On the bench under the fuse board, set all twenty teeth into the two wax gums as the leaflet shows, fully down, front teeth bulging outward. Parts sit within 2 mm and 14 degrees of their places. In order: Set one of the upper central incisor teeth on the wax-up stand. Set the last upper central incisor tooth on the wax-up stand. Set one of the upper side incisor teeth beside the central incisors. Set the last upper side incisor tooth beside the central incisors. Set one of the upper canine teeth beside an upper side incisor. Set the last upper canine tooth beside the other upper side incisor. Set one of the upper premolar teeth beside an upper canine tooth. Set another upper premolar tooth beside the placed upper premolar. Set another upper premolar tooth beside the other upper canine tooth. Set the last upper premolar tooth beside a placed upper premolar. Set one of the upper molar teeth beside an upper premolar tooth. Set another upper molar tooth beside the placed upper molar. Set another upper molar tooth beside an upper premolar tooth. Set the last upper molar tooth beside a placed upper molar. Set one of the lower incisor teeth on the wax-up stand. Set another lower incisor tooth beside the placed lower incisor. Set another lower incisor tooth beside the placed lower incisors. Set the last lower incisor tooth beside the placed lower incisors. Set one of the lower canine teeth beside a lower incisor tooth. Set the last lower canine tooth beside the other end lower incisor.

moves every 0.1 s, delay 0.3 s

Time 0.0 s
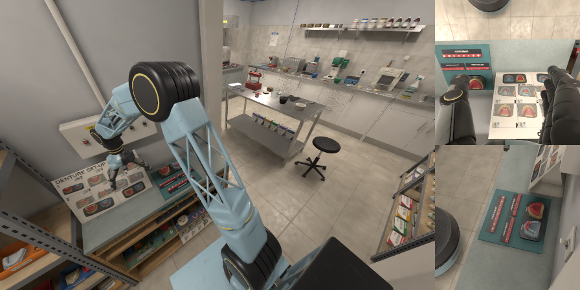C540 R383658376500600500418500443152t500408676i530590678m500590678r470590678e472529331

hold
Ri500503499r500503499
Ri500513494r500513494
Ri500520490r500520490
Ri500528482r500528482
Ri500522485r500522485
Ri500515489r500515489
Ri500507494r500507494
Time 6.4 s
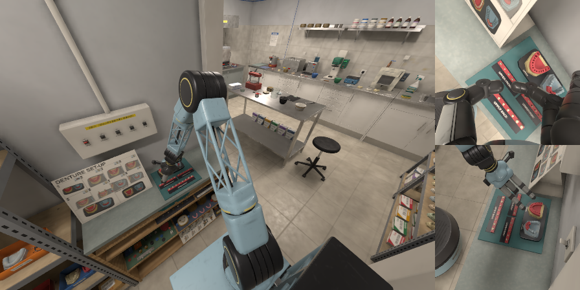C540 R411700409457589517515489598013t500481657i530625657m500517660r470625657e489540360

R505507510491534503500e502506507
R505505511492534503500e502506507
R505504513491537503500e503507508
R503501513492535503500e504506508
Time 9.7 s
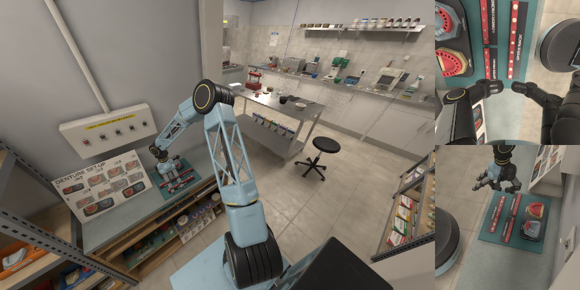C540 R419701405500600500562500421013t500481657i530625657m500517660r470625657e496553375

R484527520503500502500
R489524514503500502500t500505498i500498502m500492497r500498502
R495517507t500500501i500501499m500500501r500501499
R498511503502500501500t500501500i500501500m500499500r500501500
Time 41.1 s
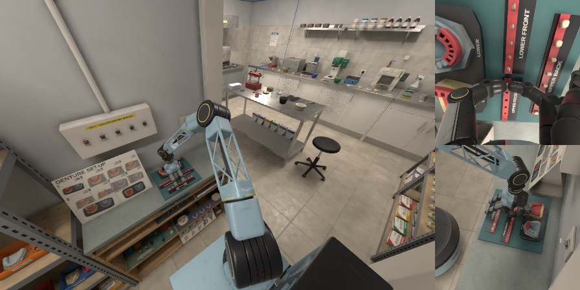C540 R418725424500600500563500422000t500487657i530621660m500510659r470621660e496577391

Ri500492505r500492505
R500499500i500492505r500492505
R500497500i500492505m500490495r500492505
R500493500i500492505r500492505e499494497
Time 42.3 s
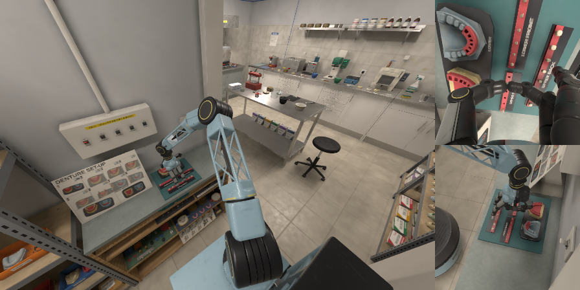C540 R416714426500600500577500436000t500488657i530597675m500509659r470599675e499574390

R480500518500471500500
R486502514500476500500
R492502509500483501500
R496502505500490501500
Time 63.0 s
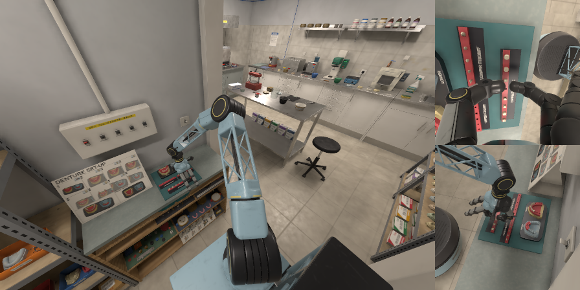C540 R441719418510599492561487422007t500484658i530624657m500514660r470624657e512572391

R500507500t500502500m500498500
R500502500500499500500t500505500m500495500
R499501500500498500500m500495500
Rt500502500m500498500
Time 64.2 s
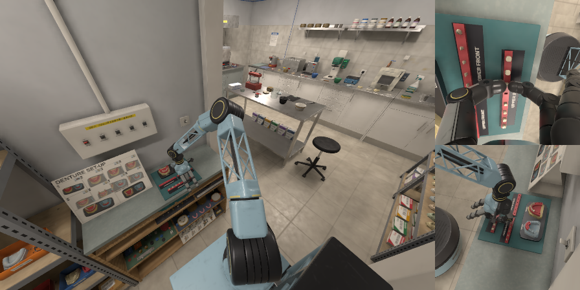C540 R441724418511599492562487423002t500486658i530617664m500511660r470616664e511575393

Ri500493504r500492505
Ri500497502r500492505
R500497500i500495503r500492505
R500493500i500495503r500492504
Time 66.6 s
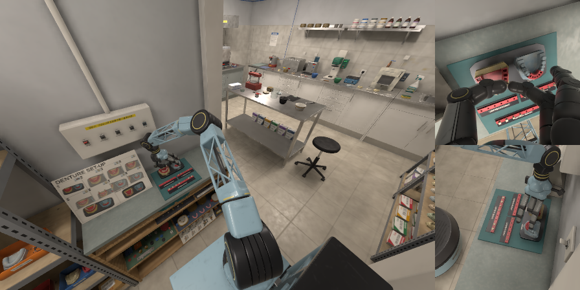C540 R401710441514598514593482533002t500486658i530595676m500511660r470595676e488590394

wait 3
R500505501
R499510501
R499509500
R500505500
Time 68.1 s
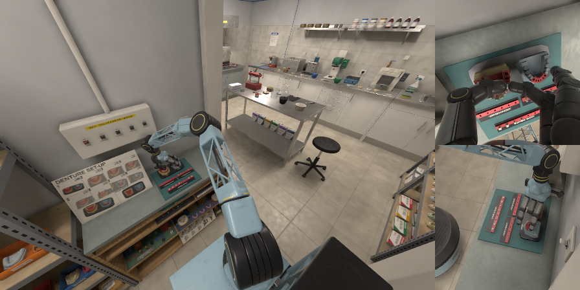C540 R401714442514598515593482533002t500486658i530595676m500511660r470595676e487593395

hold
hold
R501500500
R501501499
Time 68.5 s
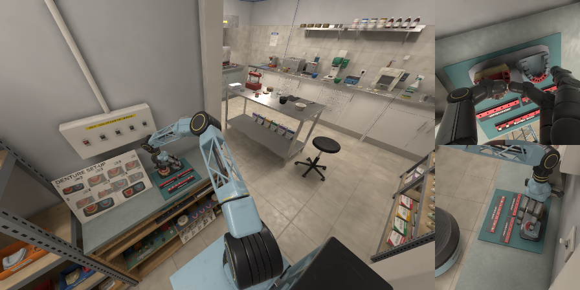C540 R401714442514598515593482533002t500486658i530595676m500511660r470595676e487593395

hold
R500501499
R499501499
hold
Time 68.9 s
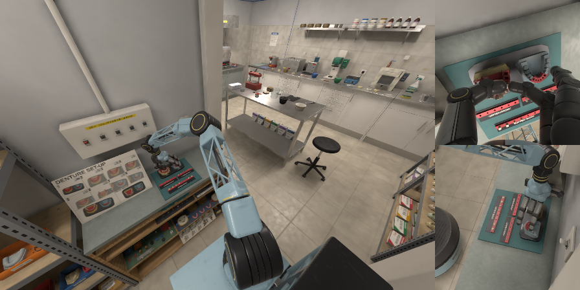C540 R401714442514598515593482533002t500486658i530595676m500511660r470595676e487592395

R499501500
hold
R499501501
R500501501
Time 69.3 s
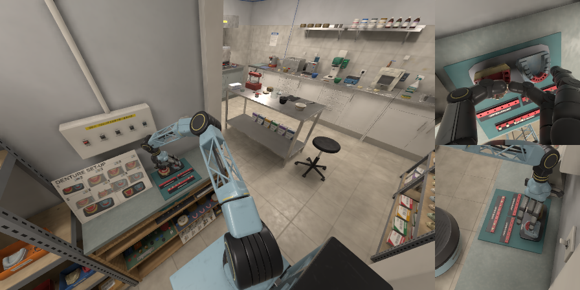C540 R401714442514598515593482533002t500486658i530595676m500511660r470595676e487592395

R501501501
R502501500
hold
R501501499
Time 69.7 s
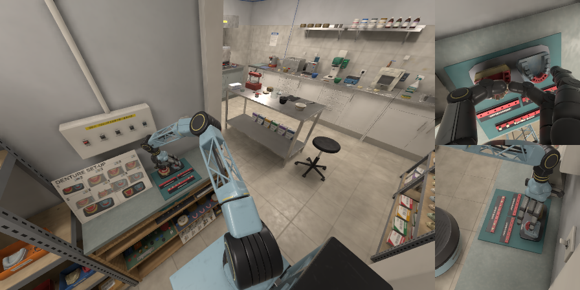C540 R401714442514598515593482533002t500486658i530595676m500511660r470595676e487593395

hold
hold
R500502500
R499503500
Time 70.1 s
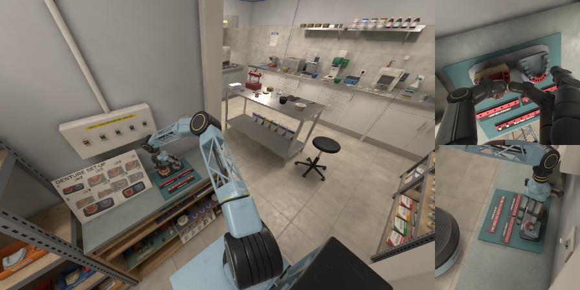C540 R401714442514598515593482533002t500486658i530595676m500511660r470595676e487592395

hold
hold
Rm500495499
hold
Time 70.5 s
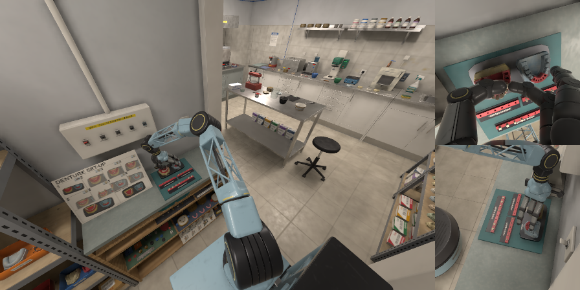C540 R401714442514598515593482533002t500486658i530595676m500511659r470595676e487593395

hold
R501501501
hold
R502501500
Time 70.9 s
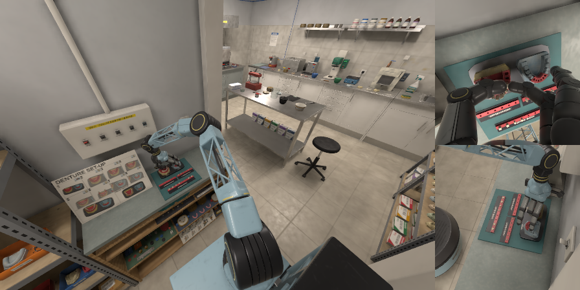C540 R401714442514598515593482533002t500486658i530595676m500511659r470595676e487593395

R501501499
R500501498
hold
R499501498
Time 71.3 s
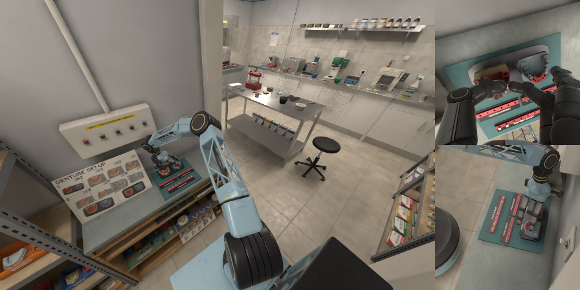C540 R401714442514598515593482533002t500486658i530595676m500512660r470595676e487592395

R498501499
R498501500
R498501501
R499501502
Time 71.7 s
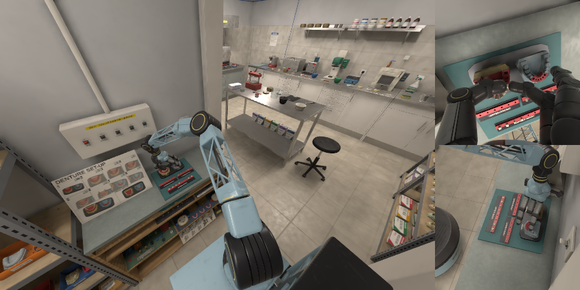C540 R401714441514598515593482533002t500486658i530595676m500512660r470595676e487592395

R500501502
R501501501
R502501500
R502501499
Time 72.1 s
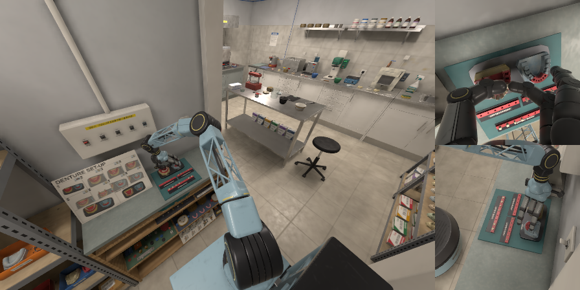C540 R401714442514598515593482533002t500486658i530595676m500512660r470595676e487593395

hold
R500501499
R500501498
R499501498
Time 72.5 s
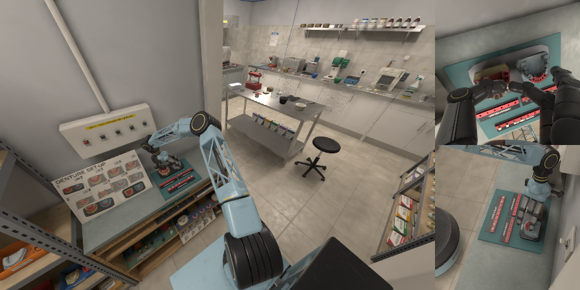C540 R401714442514598515593482533002t500486658i530595676m500512660r470595676e487592395

hold
R498501500
R499501501
hold
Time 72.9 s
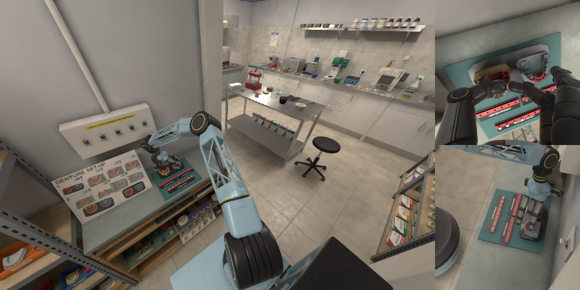C540 R401714442514598515593482533002t500486658i530595676m500512660r470595676e487592395

R500501501
R500502500
R500503500
hold
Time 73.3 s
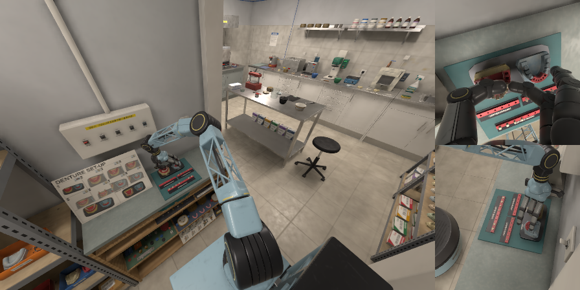C540 R401714442514598515593482533002t500486658i530595676m500512660r470595676e487593395

hold
hold
hold
hold
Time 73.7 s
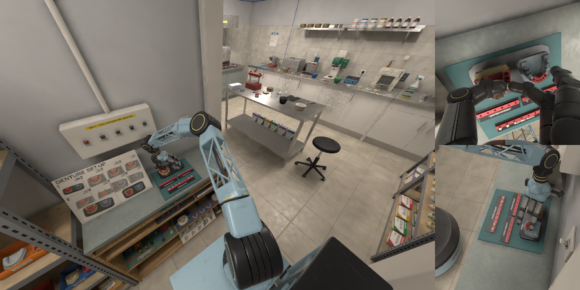C540 R401714442514598515593482533002t500486657i530595676m500512660r470595676e487593395

R500501500
R500499500
R500497500
R500496500
hold
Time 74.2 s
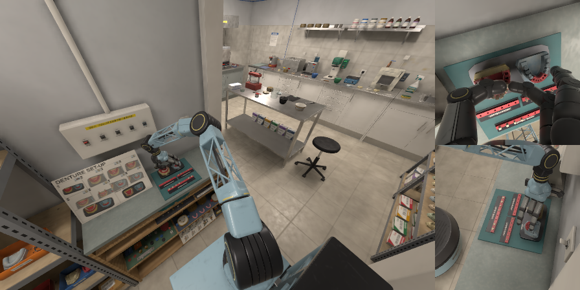C540 R401714442514598515593482533002t500486658i530595676m500512660r470595676e487592395

hold
hold
hold
hold
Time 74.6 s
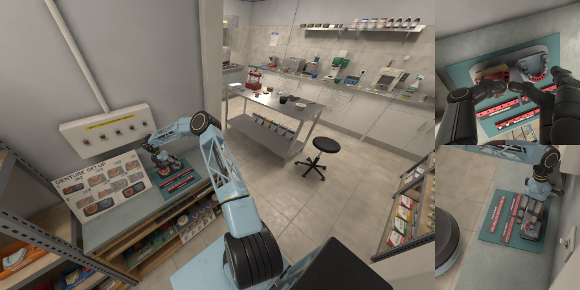C540 R401713442514598515593482533002t500486658i530595676m500511660r470595676e487592394

hold
hold
R501501500
R501502500
R500504500
R500504500
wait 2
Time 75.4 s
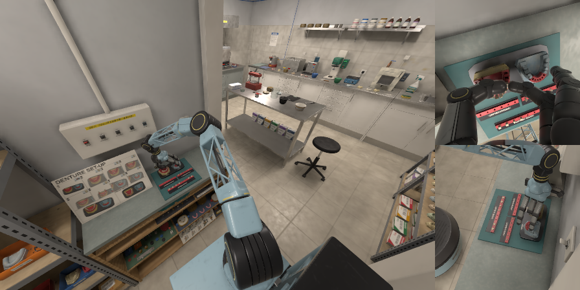C540 R401714442514598515593482533002t500486658i530595676m500511660r470595676e487592395

hold
hold
hold
hold
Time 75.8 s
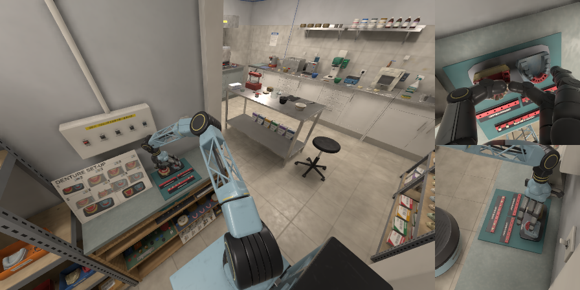C540 R401714442514598515593482533002t500486658i530595676m500511660r470595676e487593395

hold
Rt500502499m500497499
R500500500500501500500t500499500m500499500
Rm500501500
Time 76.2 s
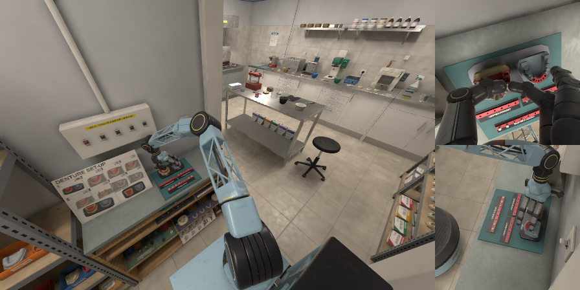C540 R401714442514598515593482533002t500486658i530595676m500511660r470595676e487593395

R500500500500501500500t500499500
Rt500498500m500502500
R500499500t500497500i500507497m500504500r500507497
R500494500t500495500i500517491m500505500r500517491
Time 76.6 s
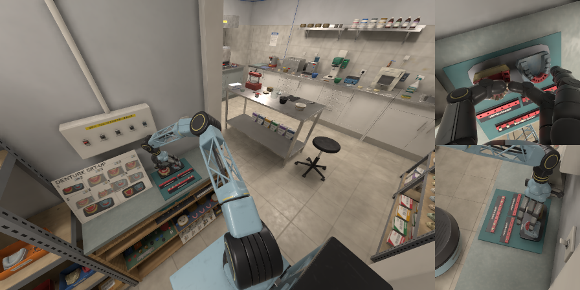C540 R401714442514598514593482532003t500486658i530595676m500512661r470595676e487593395

R501489499500501500500t500500501i500517490m500501500r500520488
R508490492499508501500t500501500i500516490r500519487
R515494484498516501500i500513490r500512491
R521498477498523501500i500511491r500509492
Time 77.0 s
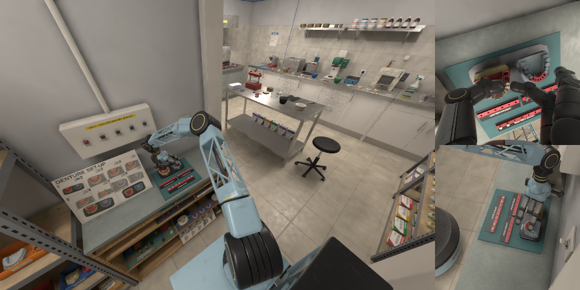C540 R401712442514598514593482531010t500482658i530608670m500516661r470609669e487591394

R525499473498527501500i500505495r500506495
R527501472497528501500i500507494
R527502472497528501500
R527504472498528502500
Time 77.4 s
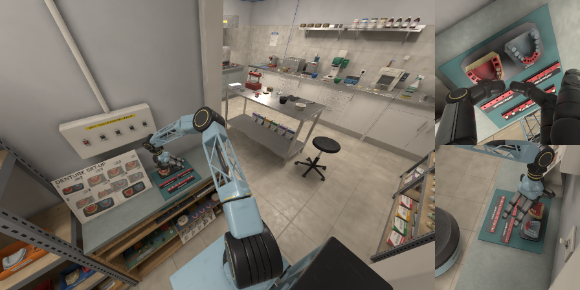C540 R410711433516598508599484501007t500484658i530618663m500514660r470622659e493585393

R526505472498528502500e517481495
R527507472498528502500
R525510474498528502500
R521512479498527502500
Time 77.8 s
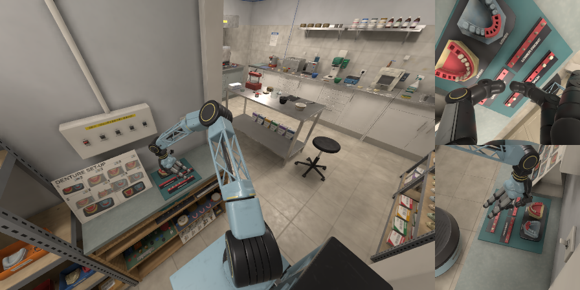C540 R421712420514599499591487461007t500484658i530624658m500514660r470625657e501576392

R516513485498525502500
R509512491499518502500
R504509496500511501500
hold
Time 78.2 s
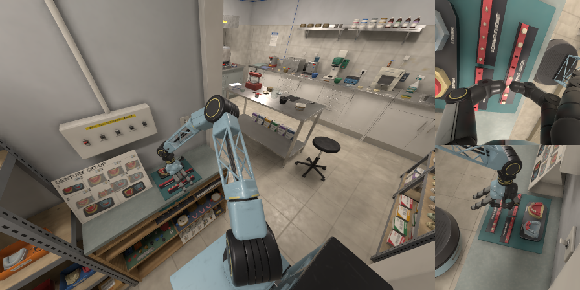C540 R429717411509599493569489429007t500484658i530624657m500514660r470625657e506572390

R499501500499501500500
hold
hold
hold
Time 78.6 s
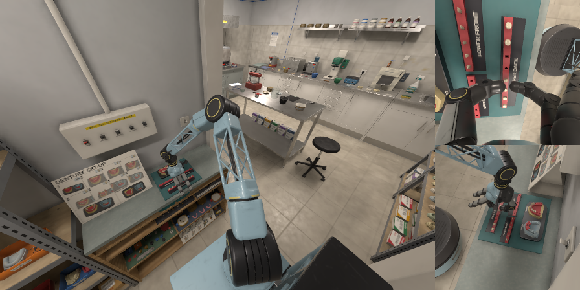C540 R430720410507599491562489422007t500484658i530624657m500514660r470625657e506572390

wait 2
R500506500
R500511499
R500511499
R501507500t500501500m500498500
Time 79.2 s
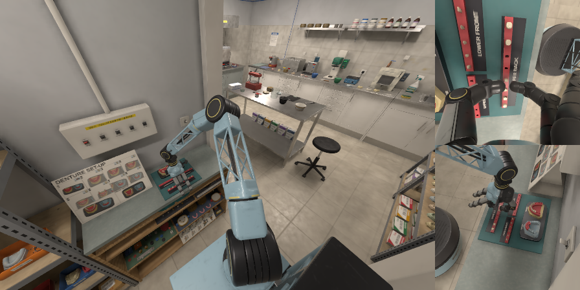C540 R430720410507599491562489422007t500484658i530624657m500514660r470625657e506573391

Rt500505500m500494500
R500500500500499500500
R500500500500498500500m500494499
Rt500501498m500497497
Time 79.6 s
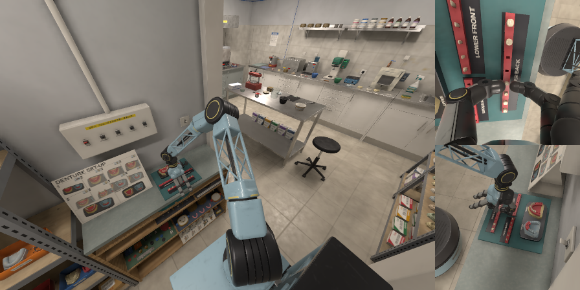C540 R430724410507599491562489422006t500484658i530624657m500513661r470625657e505575392

Rt500502497i500496503m500495496r500496503
Rt500503497i500491507m500494496r500491507
Rt500504498i500490508
Ri500493505r500492506
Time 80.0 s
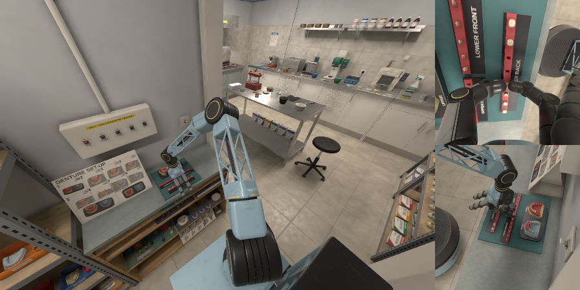C540 R430724410507599491563489423002t500486659i530624657m500511661r470625657e505575392

Ri500497502r500492506
Rt500504498i500499501r500492505
Rr500492505
Ri500502499r500492505
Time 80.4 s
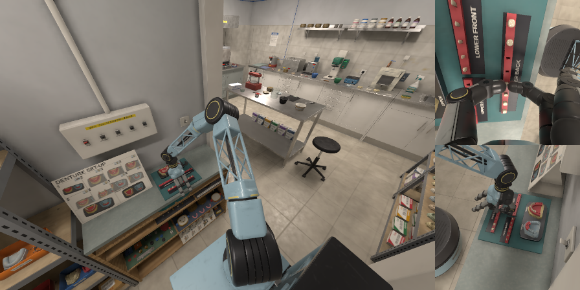C540 R430724410507599491563489423002t500486658i530608670m500510660r470615665e505575392

R500499500r500492505
R500496500r500492505
R500493500
R500489500
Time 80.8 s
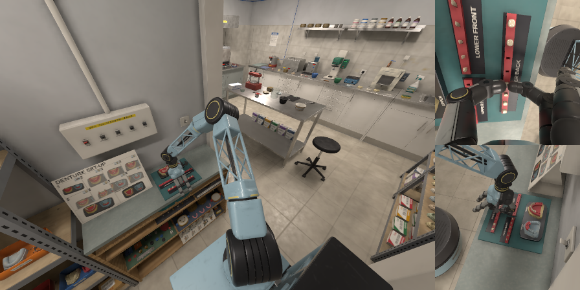C540 R430724410507599491563489423001t500486658i530608670m500510660r470605671e505575392

R499486500500499500500
R496485501500491500500
R492485503500482500500
R486486507499475500500
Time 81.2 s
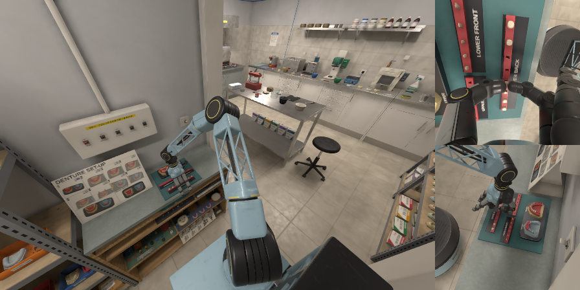C540 R430720410507599491563489423001t500486658i530608670m500510660r470598675e507572390

R481488509499470499500
R478491511500468499500
R477492511500468499500
R477492511500469499500
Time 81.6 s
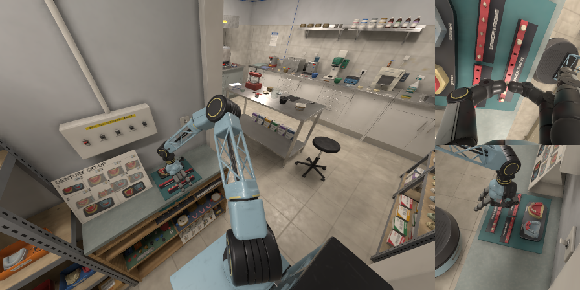C540 R426714412509599493583488445001t500486658i530608670m500510660r470598675e506574391

R478494511500469500500
R477495512500469500500
R478496512501469499500t500504497m500496498
R477497513501469499500
